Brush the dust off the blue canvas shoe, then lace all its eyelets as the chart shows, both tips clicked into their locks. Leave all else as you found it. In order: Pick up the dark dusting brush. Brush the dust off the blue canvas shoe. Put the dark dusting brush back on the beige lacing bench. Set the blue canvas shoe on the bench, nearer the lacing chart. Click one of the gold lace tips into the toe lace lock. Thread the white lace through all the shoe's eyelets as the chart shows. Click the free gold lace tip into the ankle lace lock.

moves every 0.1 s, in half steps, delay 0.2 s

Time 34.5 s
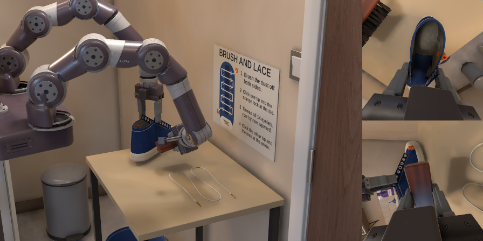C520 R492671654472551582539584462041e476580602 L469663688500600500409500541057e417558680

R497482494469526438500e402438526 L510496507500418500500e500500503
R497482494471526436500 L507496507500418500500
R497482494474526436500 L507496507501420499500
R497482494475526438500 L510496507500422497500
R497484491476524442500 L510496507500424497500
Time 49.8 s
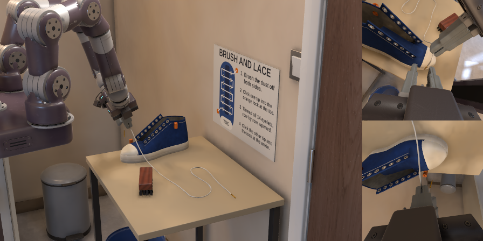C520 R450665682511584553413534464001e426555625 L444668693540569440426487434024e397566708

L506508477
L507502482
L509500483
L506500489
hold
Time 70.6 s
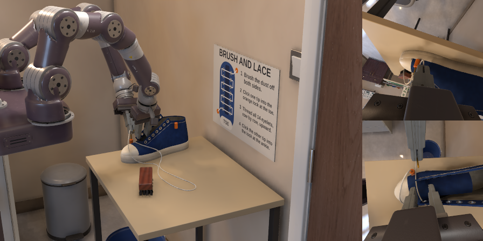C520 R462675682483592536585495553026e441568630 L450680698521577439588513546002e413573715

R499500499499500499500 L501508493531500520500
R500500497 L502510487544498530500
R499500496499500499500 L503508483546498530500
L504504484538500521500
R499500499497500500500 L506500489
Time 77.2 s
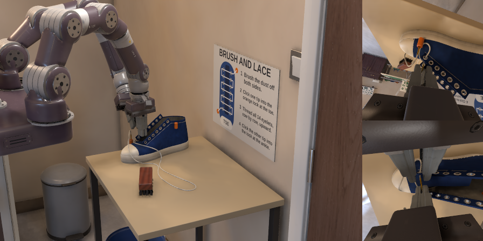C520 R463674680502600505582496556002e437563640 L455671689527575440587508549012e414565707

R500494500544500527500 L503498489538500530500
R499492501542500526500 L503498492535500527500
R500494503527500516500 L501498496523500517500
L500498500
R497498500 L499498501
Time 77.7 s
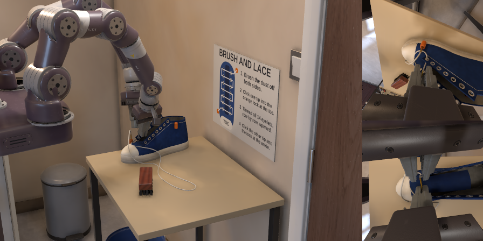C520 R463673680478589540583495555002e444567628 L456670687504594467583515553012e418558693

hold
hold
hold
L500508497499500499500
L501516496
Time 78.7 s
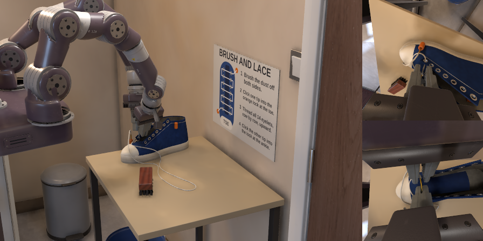C520 R463673680476587544583495555002e445568626 L457673686502595470583515554012e419560692

L497498500
hold
hold
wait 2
R499498499500500500510
R499498499500500500508
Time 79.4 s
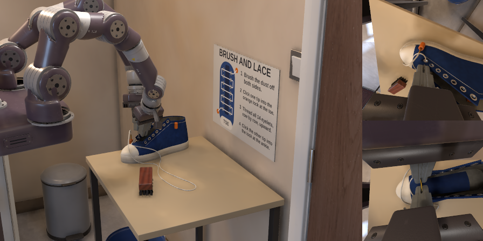C520 R463673680476587544583495555002e445568626 L457673686502595470583515554002e419560692

hold
hold
R501494496
R509486486
R516488473506500506516 L500500497504500501500
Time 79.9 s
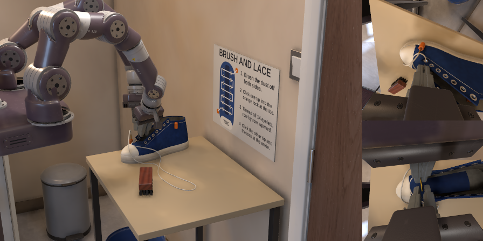C520 R463673680476587544583495555010e445568626 L457673686502595470583515554002e419560692

R521500462514498517500 L501502493513500507500
R523512461517498520500 L504504490520500511500
R519520468514498517500 L506506489521500513500
R511526480508498511500 L506506489520500511500
R503528492 L503506492520500511500
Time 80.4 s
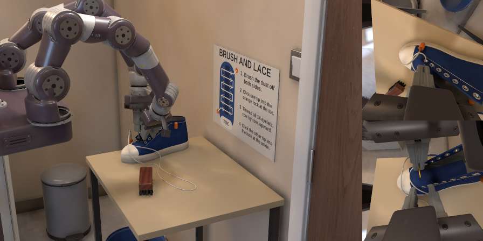C520 R468673672466579551583499556026e451571621 L458674685496598480582515555002e421560688

R499522499 L500504494515500510500
R497510500500500500500
hold
hold
hold
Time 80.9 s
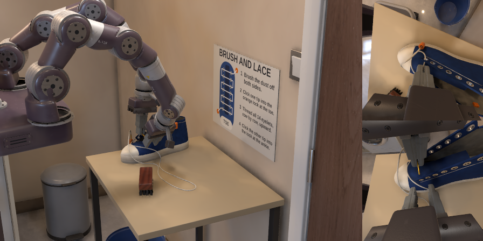C520 R470678670463576553582501557026e456578620 L459675684488599492581514557002e424563682

hold
hold
L496500499
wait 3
L499506501501500501500
L499514501
L499516499503500500500
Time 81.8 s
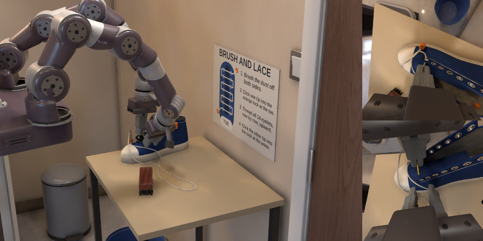C520 R470678670463576553583501556026e456578620 L459675683488599492581514557002e424563681

L499514499
L499508499
L499504499499500499500
L500502497494500497500
L500502497493500496500
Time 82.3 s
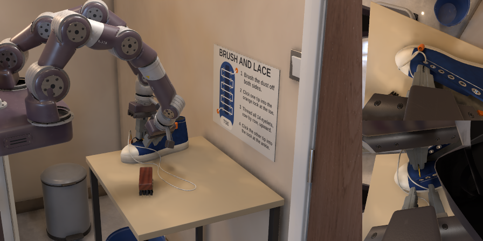C520 R470678670463576553583501556026e456578620 L459679683487599493581514557002e425566681

L501502496492500494500
L503502494490500493500
L503502492490500493500
L504502490492500494500
L504502487493500496500
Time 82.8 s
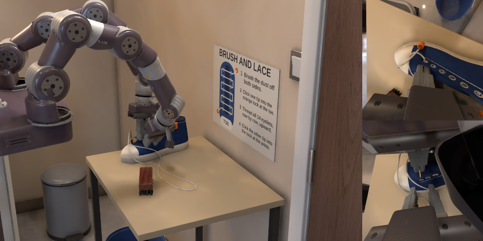C520 R470678670463576553583501556026e456578620 L460680682492599487582515556002e425566683

L504502487493500496500
L503500492
hold
hold
hold
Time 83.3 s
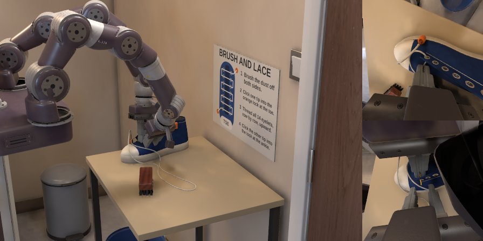C520 R470678670463576553583501556026e456578620 L461681680495598481582515555002e425567683

R491506506493502496484
R487514513486502491500
R489514511489500491500
R491510508
R494506503499500499500
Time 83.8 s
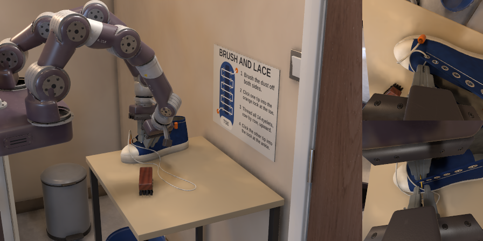C520 R468681672466581548583502556009e454577622 L461681679495598481582515555002e425567683

hold
hold
R497498500500500500491
hold
hold
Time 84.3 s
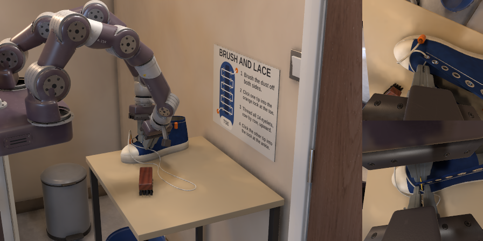C520 R468682672467582547583501556007e453578623 L461681680495598481582515555002e425567683

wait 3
L500498500500500500510
L500498500500500500508
hold
hold
R501498496 L496492499
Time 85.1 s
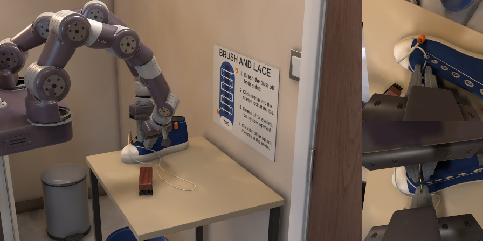C520 R468682672467582547583502556002e453578623 L462681680495598481582515555010e426567683

R506498492499502499500 L496480501
R509498486497502497500 L496472501
R507500484496502499500 L496468501
R509498483496502499500 L499470499499500499506
R510494482 L503476494496500496500
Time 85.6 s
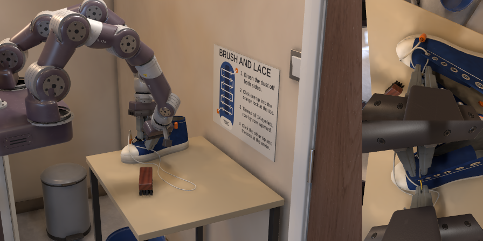C520 R469682670468582547584501555002e454577622 L461677680495598481582515555010e424564683

R514490477496500499500 L506482489492502494500
R517484472493500499500 L510486482487504493500
R519478468493500499500 L514490477486504491500
R519476468493500499500 L514494475485504490500
R519478468494500500500 L514500475483502489500
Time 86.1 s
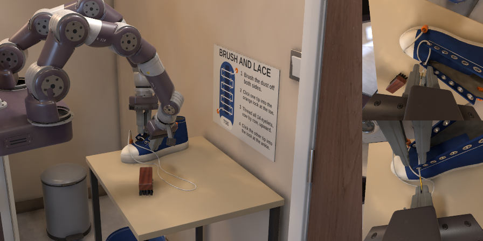C520 R473680664469585543584503554002e455575619 L463672677500597474584514553016e422561684

R519478468493500501500 L514506477482500487500
R519478468492500500500 L511514480482500487500
R519478468493498499500 L509518483485500490500
R514482475494498500500 L506522489490500493500
L501526493
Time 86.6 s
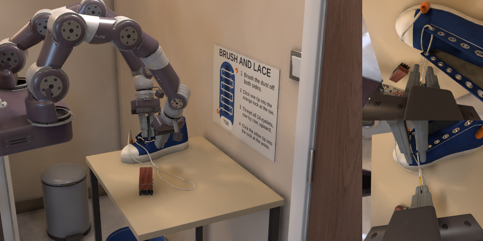C520 R479674655470587538584506553002e456570615 L468674671509591460586514549016e423564685

L500522497
hold
L497500500
hold
hold
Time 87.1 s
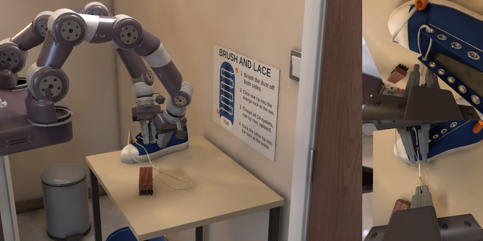C520 R481672652469588536584507554002e457569614 L469679669511590457586513549016e425569686

hold
L497498500500500500484
hold
hold
hold
hold
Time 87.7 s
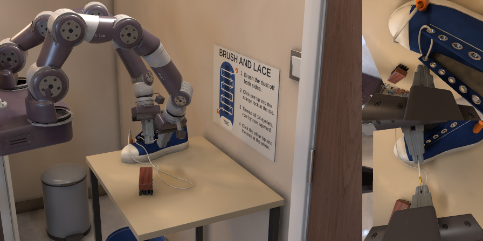C520 R481672652469588536584507554002e457569614 L468679669511590457586513549001e425569686

hold
R499498499500500500510
hold
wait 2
R499498499501500499512 L500498500506496492500
R501498493 L503498500516486476500
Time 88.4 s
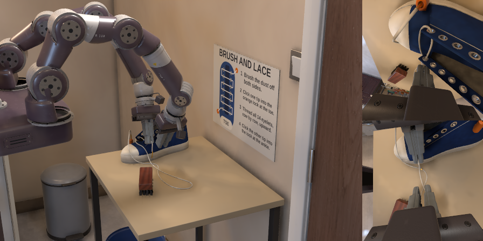C520 R481672652469588536584507554012e457569614 L468679669511590457586513549001e425569686

R499504496504504501500 L503496500523480466500
R491514508513510507500 L500496503524480465500
R489520520518514510500 L499498504523482466500
R489520523518514510500 L499498504520482469500
R487518521518512510500 L499498504519484470500
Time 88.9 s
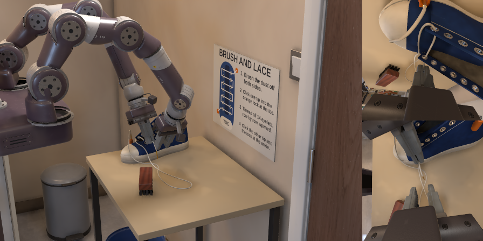C520 R481674652468585542585507551024e458571612 L470678669534590472580488559001e419564680

R484520521520512511500e507520499 L496498501516488476500e431534475
R483522525523514511500e516542496 L494498500507494487500e475514488
R487520524520512511500e513540496 Le500502500
R493510513
R497500503504502501500
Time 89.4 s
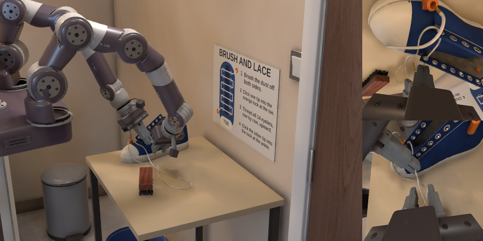C520 R477680658466573560590508542024e461580611 L469678670555583490567462564001e402571674

hold
hold
hold
hold
hold
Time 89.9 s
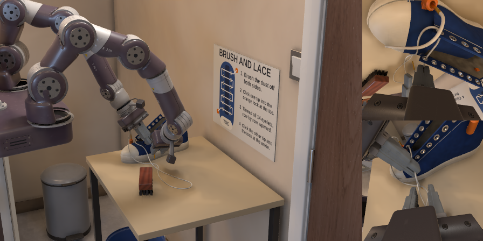C520 R477681660465569564591508540024e462583611 L469678670556582490567462564001e402571674

hold
hold
hold
R493502507501506504500
R491504514503512506500
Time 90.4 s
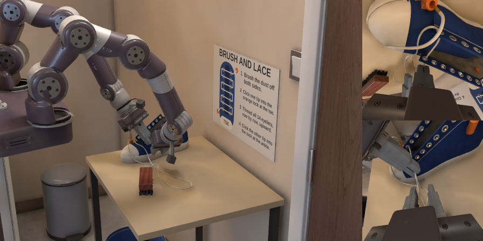C520 R477682660465569564591508540024e462583611 L469678670556583490567462564001e402571674

R489504517
R486502517501504501500
R486502517
R489502514
R491500508
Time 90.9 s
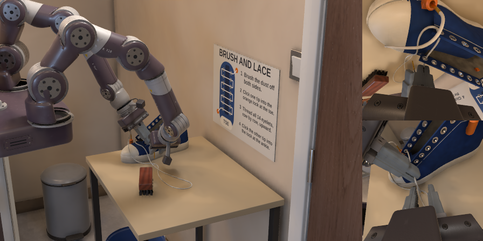C520 R475683663467567567593511535024e461584612 L469678670556583490567462564001e402571674

hold
hold
R500498500500500500487
hold
R497498500
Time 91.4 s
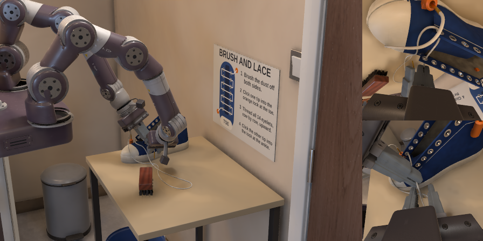C520 R473683665467566567593511535024e461584614 L469678670556583490567462564001e402571674

hold
hold
R499498501500500500489
hold
hold
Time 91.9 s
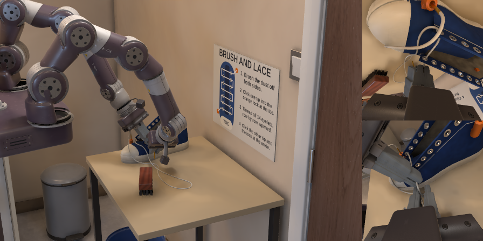C520 R473683665467566567593511535011e461584614 L469678670556583490567462564001e402571674

hold
L497498500500498500513
hold
hold
hold
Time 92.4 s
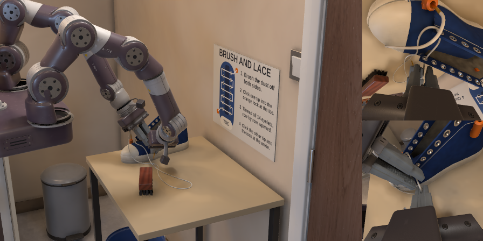C520 R473683665467566567593511535002e461584614 L469678670556583491566463565014e402571673

R504490487492500494500 L494488506
R517476469480500486500 L487466515
R526464455470500481500 L483450523
R527456445468502481500 L480446525
R532446432468508484500 L483454523510514504512
R532430415469518488500 L487468518525538512500
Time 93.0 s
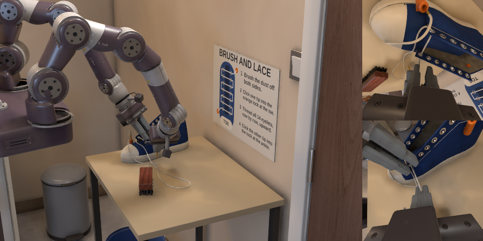C520 R477679660473576559594507533002e458576612 L468672673556582491566462565014e400565675

R533418403472524491500 L490476513537554517500
R533416397473526493500 L490478513538560519500
R529426410476524493500 L490480510532556519500
R522442431482518493500 L490486510523544514500
R517454446486514494500 L491490508517534511500
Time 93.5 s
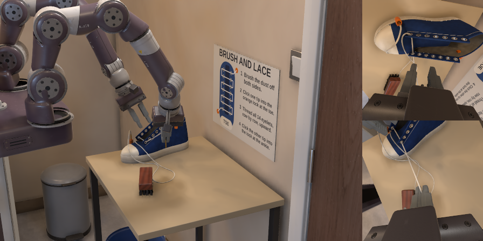C520 R486660637491591540599503515002e449553603 L464663677544590492587460528026e404551677

R514458452487514496500 L493490507514532511500
R513458451487514496500 L491492506513532510500
R515458449489514494500 L491492506513532510500
R513458451490514493500 L491490506513532510500
R513458451489516491500 L491490508513532510500
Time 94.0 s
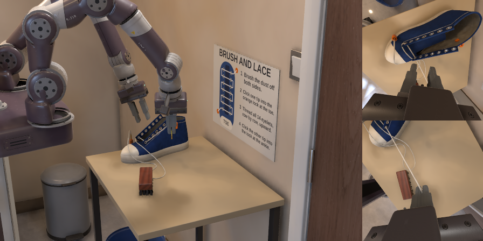C520 R491647621502596528600498500002e441543597 L463660679531595494594468490026e412544678

R517450444486518491500 L493490510513538513500
R526434424483522489500e473462484 L491488511515552518500e504502501
R530420405483528486500e472452480 L491486511515564521500e510504499
R532416398483530483500e466458483 L493488510514568523500
R533416397482530481500e468468484 L494492508510570518500e511508497
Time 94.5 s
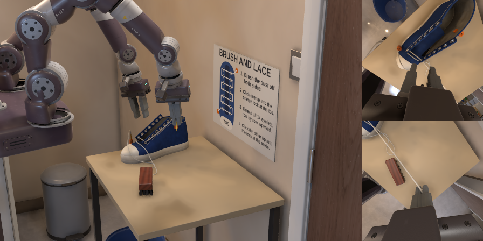C520 R497634605513598517598489485002e433535593 L461657681518598497586483453026e412544678

R533414397483530480500e469474488 L493496507504570510500
R532414398485530479500e475478488 L496498507497570500500e503504503
R532412398486530477500 L499500507493570490500e494498517
R532414398487530476500 L499504507492570483500
R533412397486528474500 L499506507494572480500
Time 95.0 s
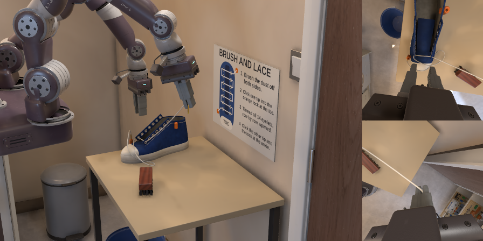C520 R506611578532595498587469462002e425526589 L461656683504600497540496408026e414545679

R533412397487528473500 L501510507496572479500
R533412397490528473500 L501514504497570477500
R533412397492526472500 L503514503497570475500
R533414397490526470500 L503514503500570472500
R532412396492526469500 L503516503503570472500
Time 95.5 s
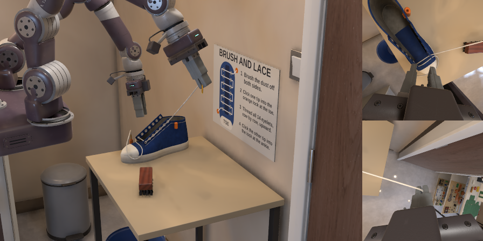C520 R515589550549584479566448446002e422525585 L461658685515598485474489404026e413546684

R532412396493524467500 L503516503506568469500
R530412397493524467500 L501518501504558470500
R530412397495522466500 L500524500503536483500
R526424413496518470500 L501524499501516493500
R513456451496510482500 L501512499
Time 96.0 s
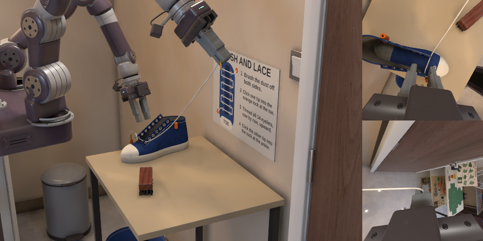C520 R524566523564567462536431438002e427526579 L463663685528593474422505437026e415549690

hold
hold
hold
hold
hold
